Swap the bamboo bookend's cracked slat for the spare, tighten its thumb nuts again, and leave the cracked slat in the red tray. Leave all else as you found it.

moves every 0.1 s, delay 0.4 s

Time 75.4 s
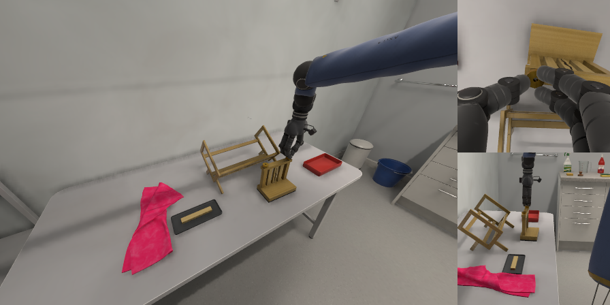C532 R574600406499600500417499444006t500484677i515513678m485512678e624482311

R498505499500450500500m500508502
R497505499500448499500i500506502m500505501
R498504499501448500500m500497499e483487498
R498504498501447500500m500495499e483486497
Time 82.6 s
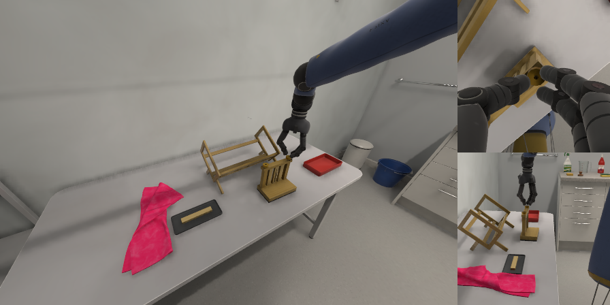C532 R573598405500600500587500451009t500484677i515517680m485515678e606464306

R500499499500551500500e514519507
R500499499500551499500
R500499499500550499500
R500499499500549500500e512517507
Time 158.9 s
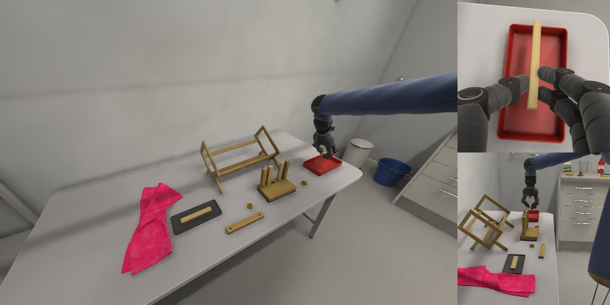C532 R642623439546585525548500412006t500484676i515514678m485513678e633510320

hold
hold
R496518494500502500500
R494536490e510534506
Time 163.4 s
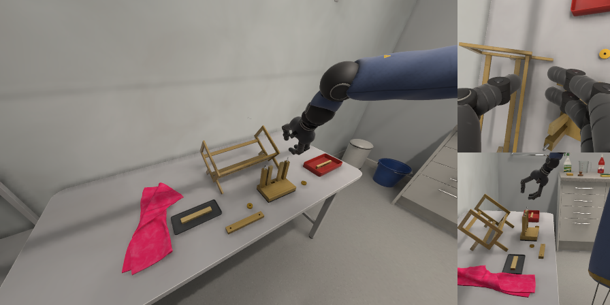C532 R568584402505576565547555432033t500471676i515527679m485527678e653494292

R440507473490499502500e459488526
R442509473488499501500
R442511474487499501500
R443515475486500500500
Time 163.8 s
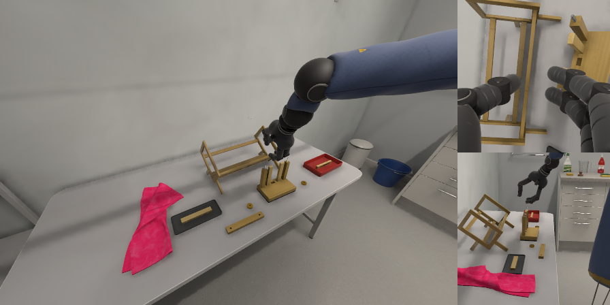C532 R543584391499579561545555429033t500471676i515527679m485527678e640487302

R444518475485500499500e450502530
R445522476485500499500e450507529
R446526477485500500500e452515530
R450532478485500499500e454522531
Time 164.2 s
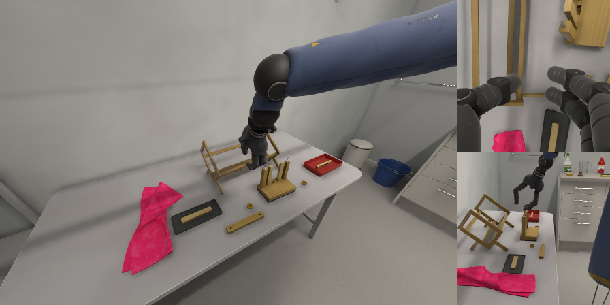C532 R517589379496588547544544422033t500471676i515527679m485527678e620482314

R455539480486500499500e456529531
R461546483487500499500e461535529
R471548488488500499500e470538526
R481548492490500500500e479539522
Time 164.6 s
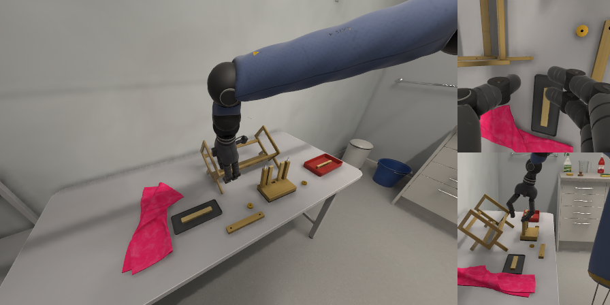C532 R494599368498596527544525414033t500471676i515527679m485527678e597484327

R491536496493500500500
R497516498
hold
hold
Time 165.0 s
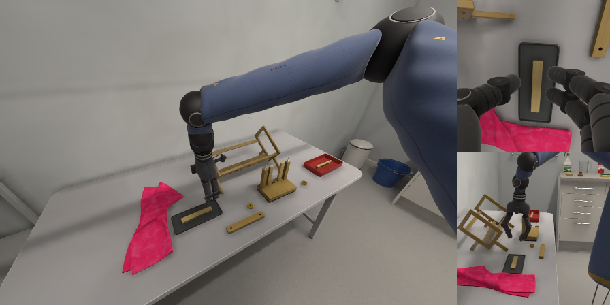C532 R477619360500600507544506411033t500471676i515527679m485527678e579498340

hold
R499517499500498500500
R499534499500497500500
R499532499
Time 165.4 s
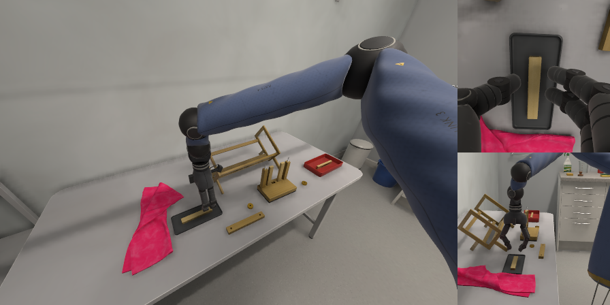C532 R475629359500600500544500410033t500471676i515527679m485527678e575505343

R500520500
R499512499
R499507499
Rt500504500i500496500m500496500
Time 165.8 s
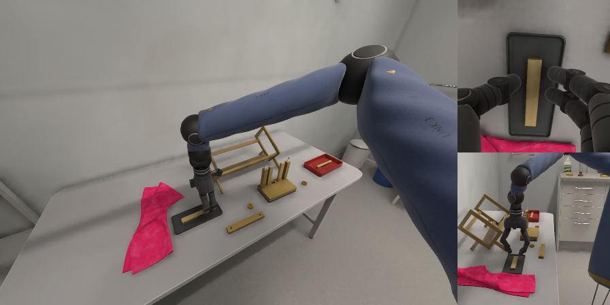C532 R475636359500600500546500411033t500471676i515527679m485527678e575510346

hold
Rm500496500
Rt500505500i500496500m500496500
Ri500496500m500496500
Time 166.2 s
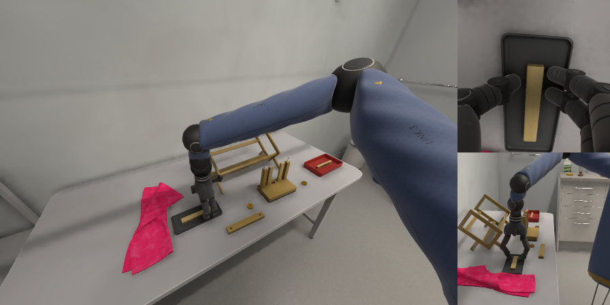C532 R475642359500600500547500412033t500471676i515527678m485527678e574515347

Rt500505500m500496500
R500504498t500505500i500496500m500496500
Rt500505500i500496500m500496500
Rt500505500m500500501
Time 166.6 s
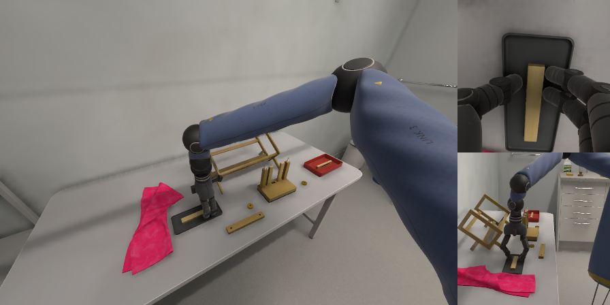C532 R475642359500600500547500412027t500474676i515524678m485523678e574515347

Rt500501499i500501500
Rt500503499i500499500m500498500
Rt500506498i500497499m500496499
Rt500509498i500495499m500495499
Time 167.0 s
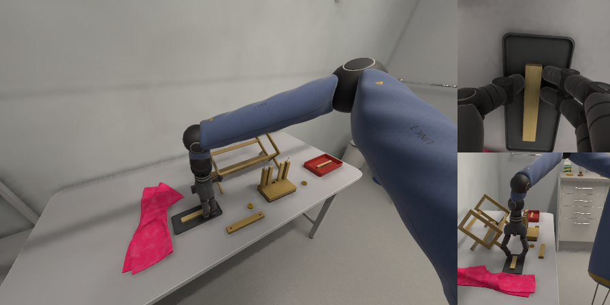C532 R475642359499600501547501412020t500477677i515519678m485519678e574515347

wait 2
Rm500495498
hold
R500502499
R500494499
R500483499500502501500
R502473499502514507500e530493493
R506470498504526514500e554502490
R511473499504533519500e570515487
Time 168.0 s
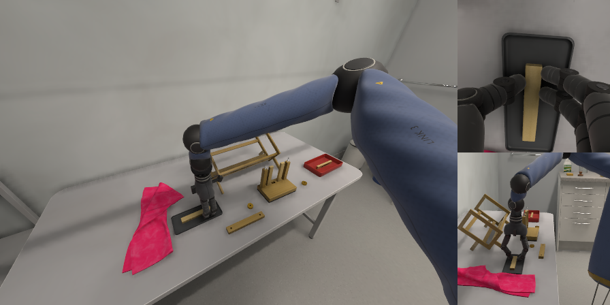C532 R475642359500600501547501412018t500478677i515519678m485518678e574514347

R514477500502535521500e575524484
R515481500500535523500e576532481
R515483500498535524500e575537478
R516486500496534526500e572543473
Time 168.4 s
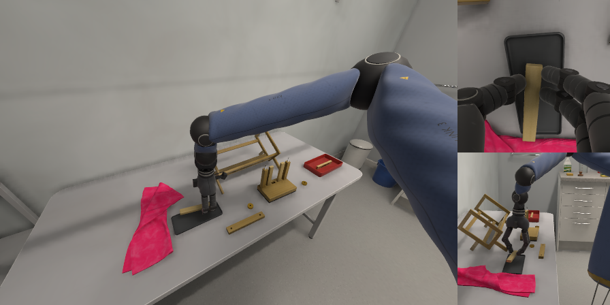C532 R476633359490599505527508404017t500479677i515519678m485519678e587512344

R516488501494533527500e569547469
R517490501492532527500
R518491501490531528500
R518492501488530529500
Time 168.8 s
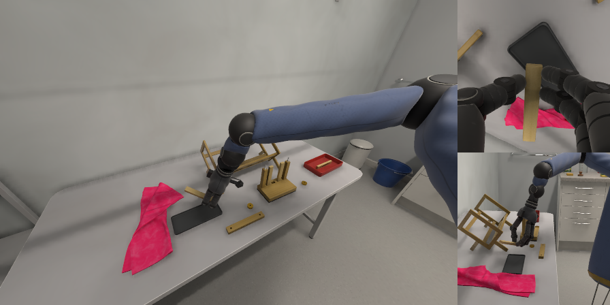C532 R481624360464591520470509405017t500479677i515519678m485519678e617524336

R518493501487529530500e553555455
R518494501486528530500e547555453
R517494501485526531500e540557451
R518495501484525532500
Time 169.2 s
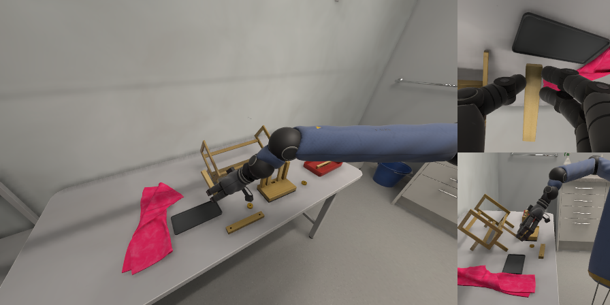C532 R488618360443575534430478432017t500479677i515519678m485519678e644544322

R518495501484524532500
R518495501484522532500
R518496502483521533500
R518497502484519533500t500507497i500494498e516547451
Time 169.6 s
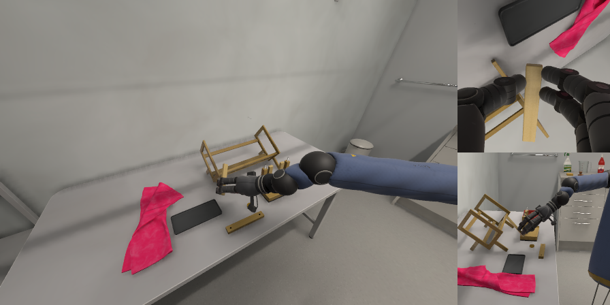C532 R496615362431555548429434474017t500479677i515519678m485519678e663565303

R518497502485519534500e512544454
R519497502485518534500e508543457
R519497502486516533500
R519497502488514533500
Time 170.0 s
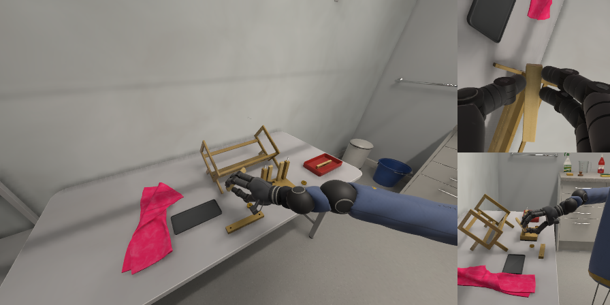C532 R504612363429535561467407515017t500479677i515519678m485519678e673586284

R518497502489513533500
R520498503490512533500
R520498503491511533500e493534472
R521498503492510534500
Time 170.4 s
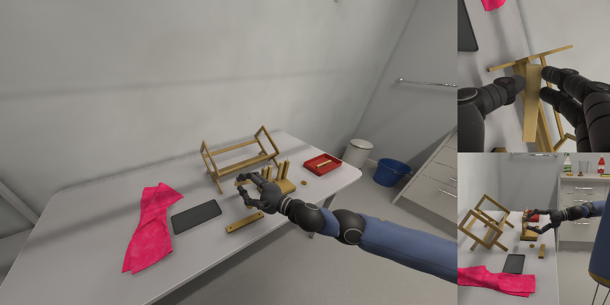C532 R514610364434517573522411540017t500479676i515519678m485519678e676603267

R523497504494508533500
R529498506496506532500
R537498509497505530500
R548497512499503519500e514487473
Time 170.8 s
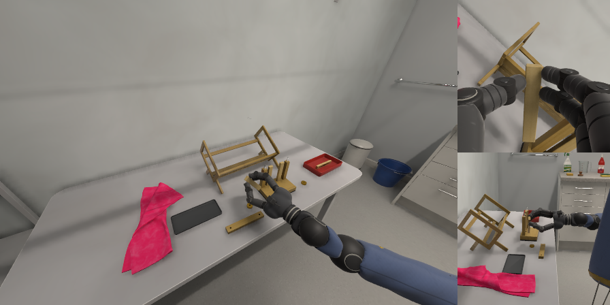C532 R523609366444501583567442546017t500479676i515519678m485519678e675618255

R555497516e525464472
R555500523e523463476
R548503529e515473486
R522505530e503492504
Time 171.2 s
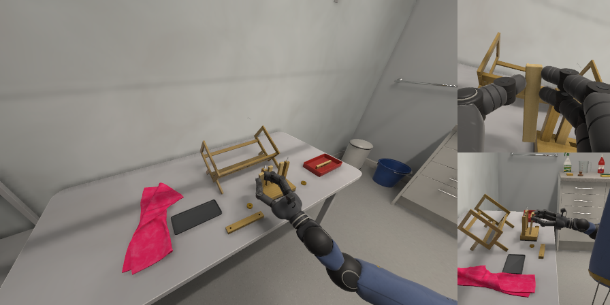C532 R538608369456484588589485542017t500479676i515519678m485519678e673626243

R499504527e494506517
R492503516500501500500e494508514
R495500505
hold
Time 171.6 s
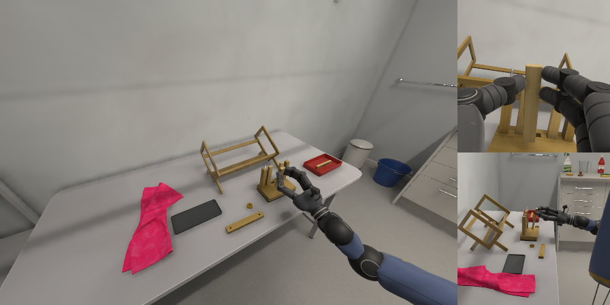C532 R561608379457481588590490541017t500479676i515519678m485519678e682612235

hold
hold
hold
hold
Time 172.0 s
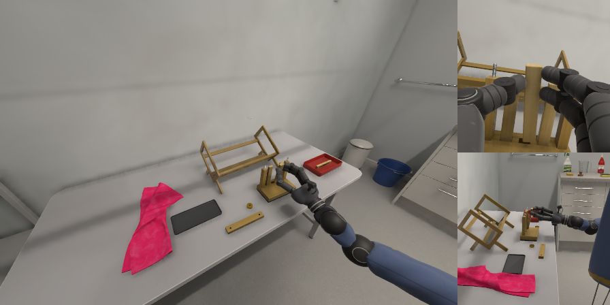C532 R561610386458481589591490541017t500479676i515519678m485519678e680615240

R495503505
R491507511
R492507509
R496506504
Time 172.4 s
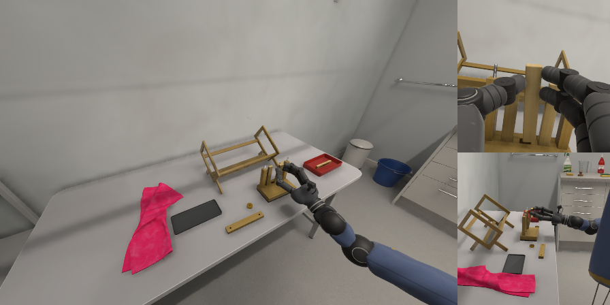C532 R561610386458481589591490541017t500479676i515519678m485519678e680615240

R498504500
R499503498
R498501497
R498500497
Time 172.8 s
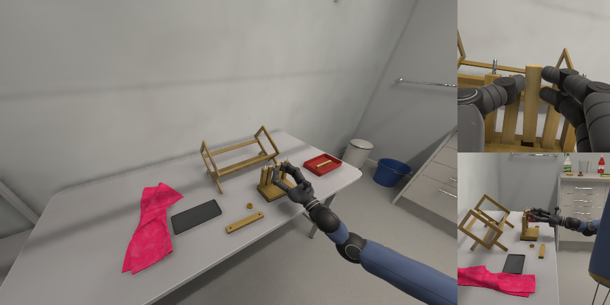C532 R558612390458481589591490541017t500479676i515519678m485519678e678618243

R498500500498499500500
R499499503495499500500
R502498506494499502500
R504499506494499505500
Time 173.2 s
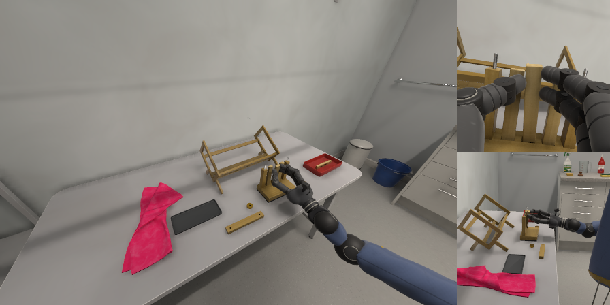C532 R558614389458481589591490541017t500479676i515519678m485519678e677619243

R503500505495499504500
R501500503496499502500
R499499502496500500500
R498499502t500505498i500495498m500496499
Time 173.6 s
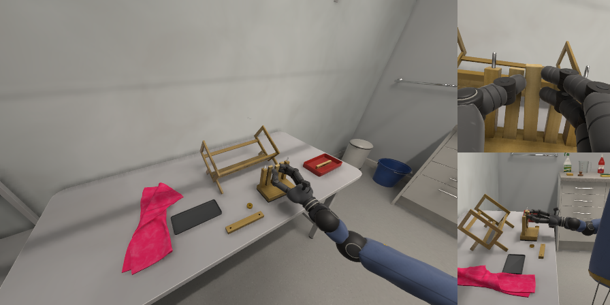C532 R559614391457485589590494542017t500479676i515519678m485519678e678617244

R498499501499500499500t500502500i500498500m500499500
Rt500499500i500501500m500501500
Rt500498500i500502500m500502500
Rt500497500i500503500m500503500
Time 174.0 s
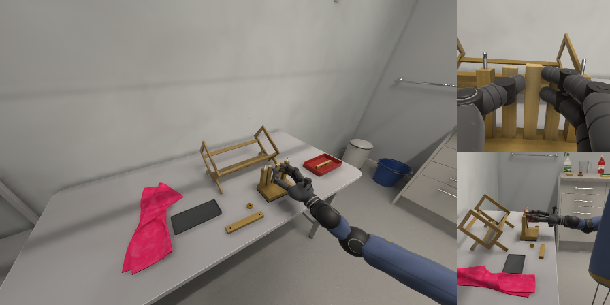C532 R560615393457490590590500543017t500479676i515519678m485519678e679615244

hold
Ri500502500
hold
R499499499
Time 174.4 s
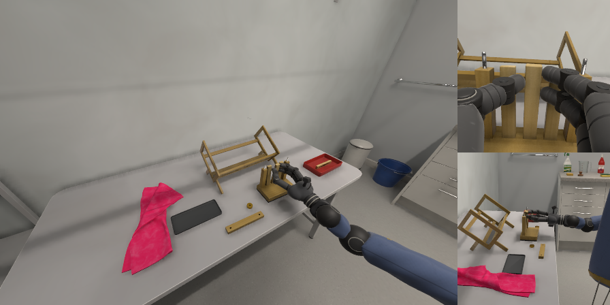C532 R559615393457491590590500543020t500477677i515520678m485520678e679614244

hold
hold
hold
R507496483500500498500e510486484
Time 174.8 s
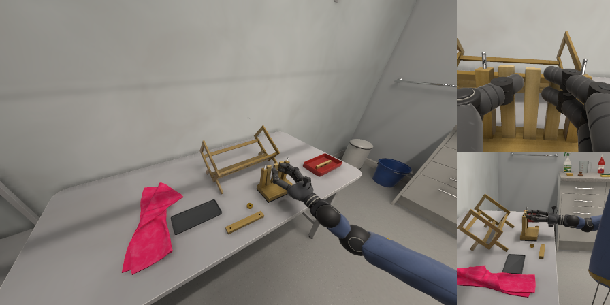C532 R559615393457491590590500543024t500475677i515522678m485522678e679614244

R513494467501499494500t500496500i500504500m500504500
R507494465504496483500t500494500i500507500m500507500
R496498472506494473500
R490500479508492468500
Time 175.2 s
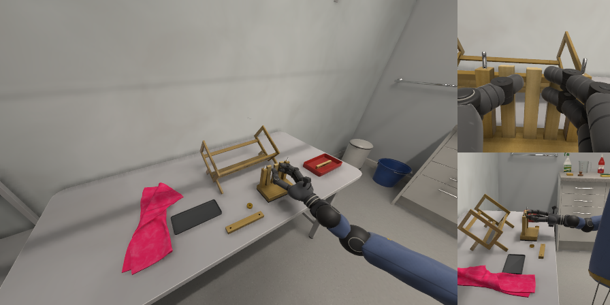C532 R559615393457491590590500543025t500475677i515523678m485522678e679614244

R487500482510490466500
R486500484511489467500e508474496
R485500485512487468500e507476499
R485501486514486467500e505479502
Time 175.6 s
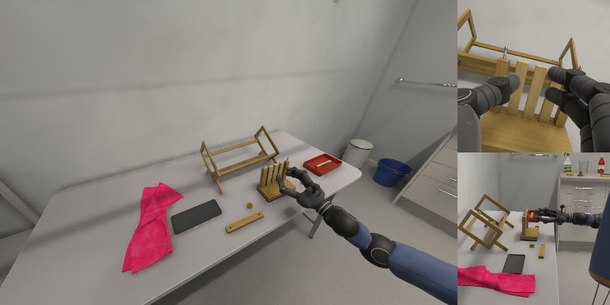C532 R562614380452497588585477546035t500470677i515528678m485528678e685603233

R485501488515485467500
R485500489515484468500
R485501489516484468500
R484501489517483467500
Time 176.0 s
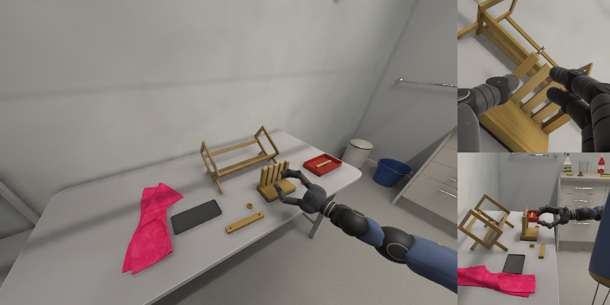C532 R556615372440510580555432549038t500469677i515529678m485529678e689594232

R484500489517481467500
R484500490517480468500e500481521
R485501490518479468500e498480525
R484501490517478468500e497479530
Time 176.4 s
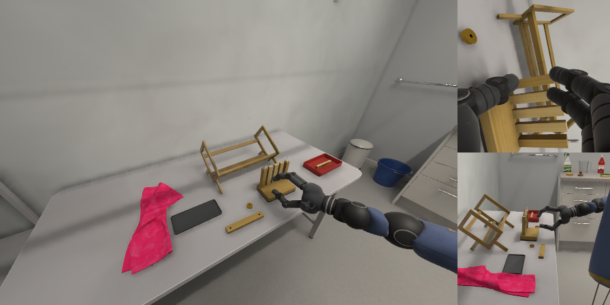C532 R550616367432524569503407535038t500469677i515530678m485529678e690587235

R484500491517477468500
R484500492516476468500
R484501492515475469500
R484501492513473470500
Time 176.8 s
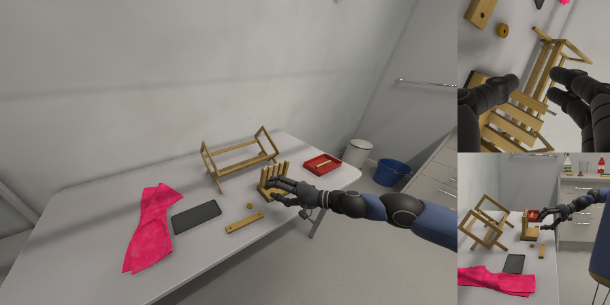C532 R543618362429541558451413502038t500469677i515530678m485529678e689580245

R483501491512472470500e479466554
R482501492511471470500e473461559
R482502492509470471500e468461560
R482503492507470472500e462460560
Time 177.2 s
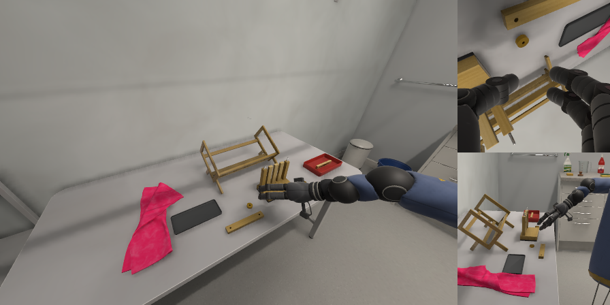C532 R537619358434560545425449459038t500469677i515530678m485529678e686571262

R482503491506469473500
R482504491503468474500
R481503492501468475500
R481506492500468477500
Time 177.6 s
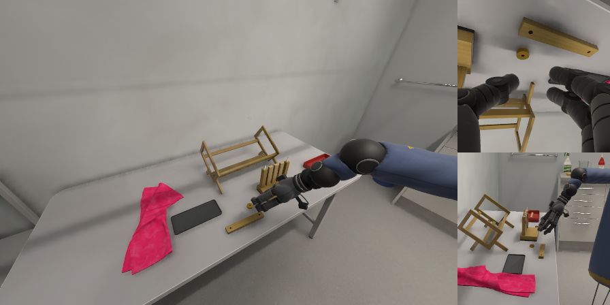C532 R531622354448580531439491422038t500469677i515530678m485529678e675556287

R481508492498468479500e440467546
R482512491495468480500
R482514492494467481500
R487511495495477486500
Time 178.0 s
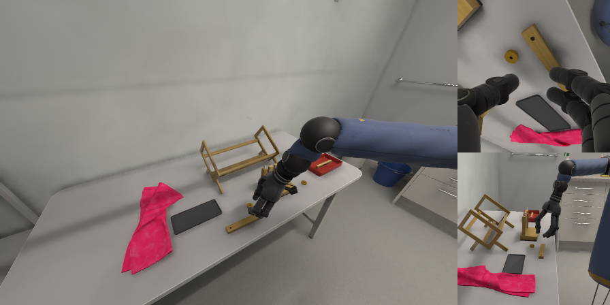C532 R525624350470594517484513402038t500469677i515530678m485529678e654539312

R494504498498491494500
hold
hold
hold
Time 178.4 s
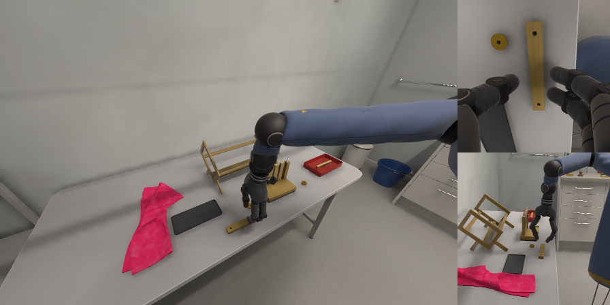C532 R519629346495600502537504407038t500469677i515530678m485529678e628527331

R497500500
hold
R497501500
hold
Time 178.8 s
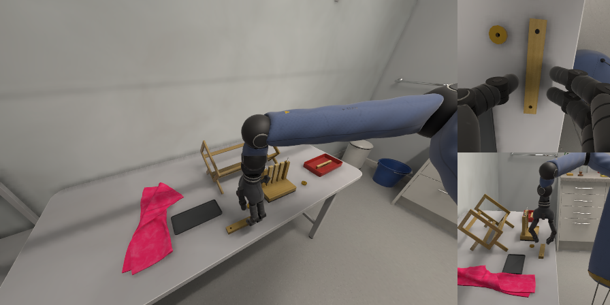C532 R518631346500600500545500411038t500469677i515530678m485529678e622526333

hold
hold
R500514498500501500500e498494499
R501527498e493486499
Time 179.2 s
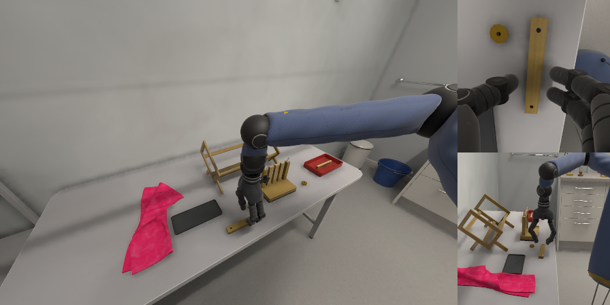C532 R518631346500600500545500410038t500469677i515530678m485529678e622526334

R500525499e492483499
R499517500e493485499
R500510500e496488498
R500505499e498492498
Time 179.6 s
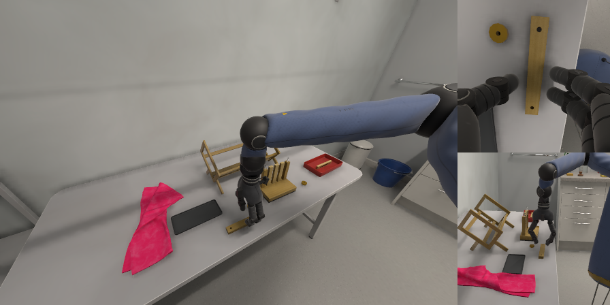C532 R518634346500600500544500410038t500469677i515530678m485529678e621525334

R500503499e499497499
hold
Rt500504500i500497500m500497500
Rt500512500i500489500m500489500
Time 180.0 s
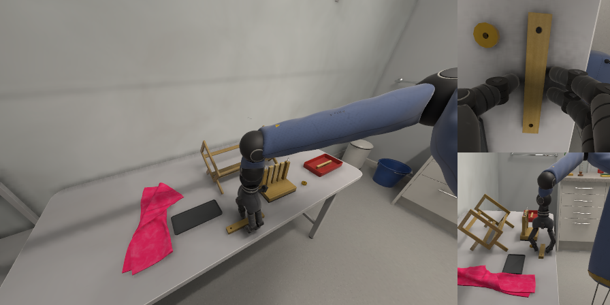C532 R518643346500600500544500410037t500469677i515530678m485529678e617518334

hold
Rt500512500i500489501m500489501
R499503498t500501499i500501500m500500499
Rt500506497i500498498m500498498
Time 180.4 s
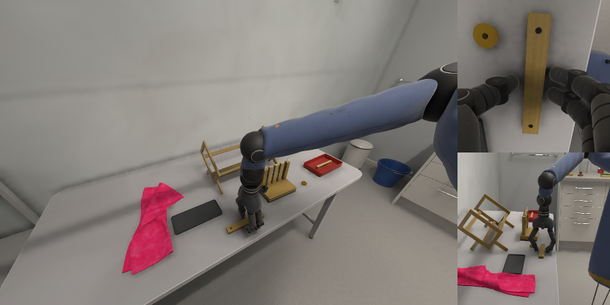C532 R518643346500600500544500410037t500469677i515529678m485529678e617516334

Rt500511495i500495497m500495497
Rt500512496i500494498m500493498
Ri500493498
Rm500492498
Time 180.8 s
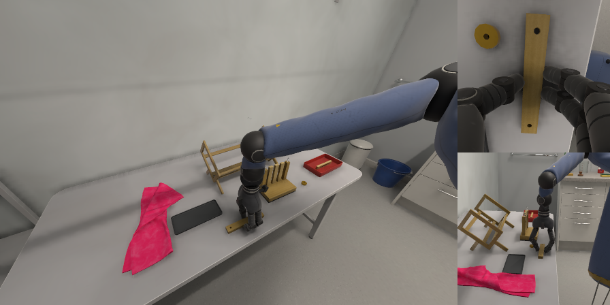C532 R518643346500600501544501410022t500476678i515521679m485520679e617515334

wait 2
R499481499502500500500
R501460500506500500500
R506445504512500501500e515461475
R512442509515500501500e523459468
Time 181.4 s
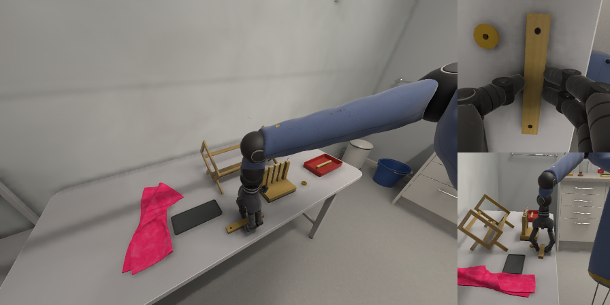C532 R518643346500600501544501410021t500477676i515521677m485521677e617516334

R519445518516501502500e528466464
R525452526515501501500e533478465
R530459533510500501500e535489467
R534466538e535496470
